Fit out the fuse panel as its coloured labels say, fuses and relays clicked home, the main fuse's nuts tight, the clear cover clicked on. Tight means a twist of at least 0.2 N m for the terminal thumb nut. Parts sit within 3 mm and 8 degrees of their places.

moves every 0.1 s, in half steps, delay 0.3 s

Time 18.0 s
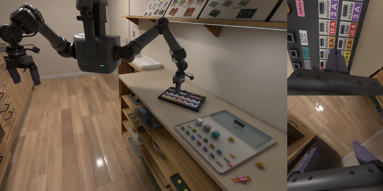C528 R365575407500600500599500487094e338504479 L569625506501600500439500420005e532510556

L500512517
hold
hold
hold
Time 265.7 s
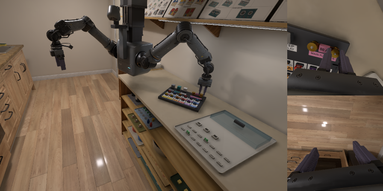C528 R353586504500600500567500426094e381515576 L621629507500600500579500438023e560515486

L498500499500606500500e500500500
L498500499500606500500e499500502
L498500499500606500500e500500503
L498500499500604500500e499500502
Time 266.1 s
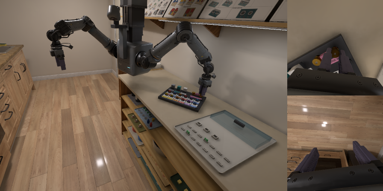C528 R353586504500600500567500426094e381515576 L621629507500600500510500400023e560515486

L498500499502606501500e500500500
L500500500502606501500e500500500
L500498500500606500500e500500500
L500498500500604500500e500500500
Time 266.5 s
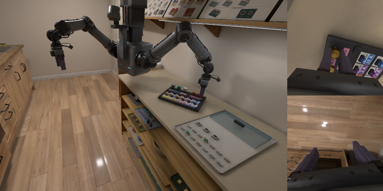C528 R353586504500600500567500426094e381516576 L621629507500600500435500424023e560515486

L500498500500606500500e500498500
L500498500500606500500e500498500
L500498500500606500500e499498502
L500498500500606500500e499498502
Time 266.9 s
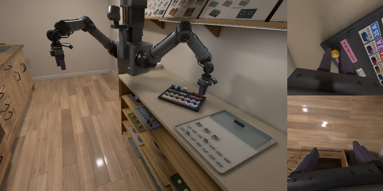C528 R353586504500600500567500426094e381515576 L621629507500600500400500494023e560515486

L500498500502606501500e500500500
L500498500502606501500e500500500
L500498500500604500500e499500502
L500498500500604500500e500500500
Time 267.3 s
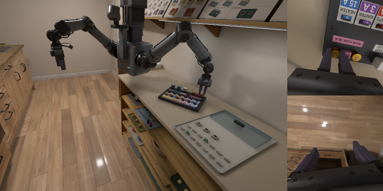C528 R353586504500600500567500426094e381515576 L620629507500600500427500568023e560515486

L500498500500598500510e500498500
L500498500500562500500
L500498500500522500500
hold
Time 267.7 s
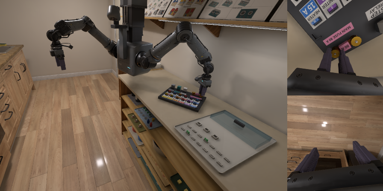C528 R353586504500600500567500426094e381515576 L620629507500600500496500600023e560515486

hold
hold
L500500500500492500500
L500500500500456500500
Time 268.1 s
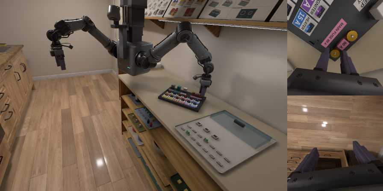C528 R353586504500600500567500426094e381515576 L621629507500600500506500600033e560515486

L498502499500416500500
L500502500500398500500
L500500500500394500500
L500498500500394500500e500490517
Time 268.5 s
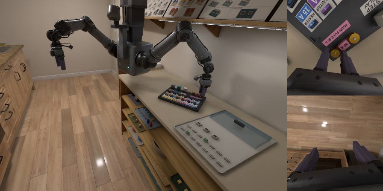C528 R353586504500600500567500426094e381515576 L620629507500600500473500596033e560513488

L500500500500394500500e498502499
L500500500500394500500e498502499
L500500500500394500500e500500500
L500500500500396500500e501500498
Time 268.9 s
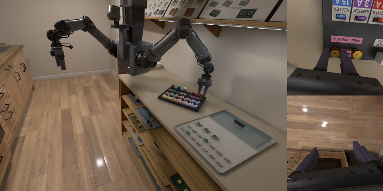C528 R353586504500600500567500426094e381515576 L620629507500600500407500538033e560511492

L500500500500396500500e500498503
L502500501500394500500e498500499
L500500500500394500500e500500500
L500500500500394500500e498498499
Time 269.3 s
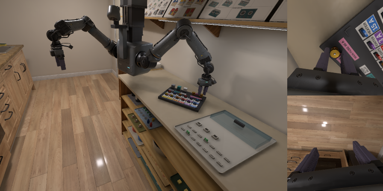C528 R353586504500600500567500426094e381515576 L620629507500600500405500469033e560511493

L500500500500394500500e500500497
L500500500500394500500e499498502
L500498500500394500500e498500499
L500500500500396500500e499498502
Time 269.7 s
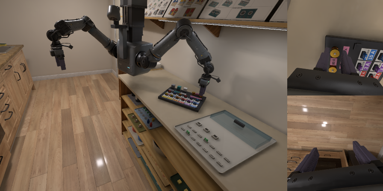C528 R353586504500600500567500426094e381515576 L620629507500600500457500410033e560511492

L500500500500396500500e500500500
L500500500500394500500e500500497
L500500500500394500500e499498502
L500500500500394500500e500500500
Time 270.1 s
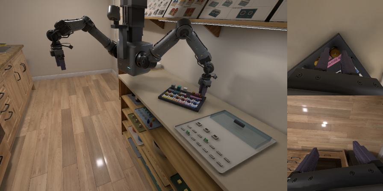C528 R353586504500600500567500426094e381515576 L620629507500600500535500406033e560511493

L500500500500394500500e499500502
L502500501500394500500e500500500
L500500500500394500500e501500498
L500500500500396500500e500498503
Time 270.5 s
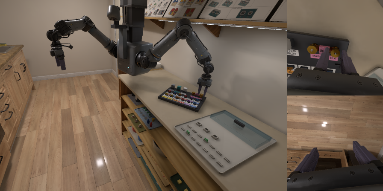C528 R353586504500600500567500426094e381515576 L620629507500600500592500460033e560511493

L500500500500402500500e500496507
L500500500500438500500
hold
hold
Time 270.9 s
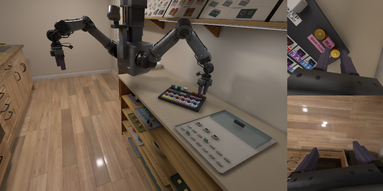C528 R353586504500600500567500426094e381515576 L621629507500600500591500542033e560511494

L500500500500500500467
hold
hold
hold
hold
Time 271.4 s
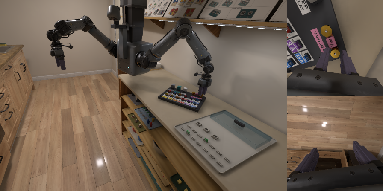C528 R353586504500600500567500426094e381515576 L620629507500600500589500545033e560510494

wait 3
L500500500500546500500
L500500500500590500500e500520466
L500500500502604501500
L500500500502604501500
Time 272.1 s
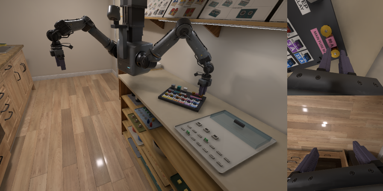C528 R353586504500600500567500426094e381515576 L621629507500600500591500541024e560511493

L500500500500606500500e501512481
L500500500500606500500e500504493
L500500500500604500500e500500500
L500500500500606500500e499500502
